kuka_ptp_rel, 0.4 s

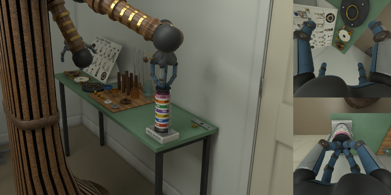R joints 73 71 -111 129 62 -86 15, 477 -289 296, 0 1 -100, 70 72 1, 12, tips 0 -16 178, 16 0 179, 0 15 179, -15 0 179. L joints -64 31 132 132 -5 -78 -10, 395 581 246, 39 42 -82, -23 -82 -53, 195, tips 0 110 179, 110 0 179, 0 -110 179, -110 0 179. Torso joints 535. Base. Camera -574 -1757 951, 50 78 -37, 84 -54 0

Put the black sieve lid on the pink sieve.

R: PTP_REL {A1 1.22, A2 -0.89, A3 -1.60, A4 -0.01, A5 -2.49, A6 1.78, A7 -0.53}
R: GRIP(0.0)
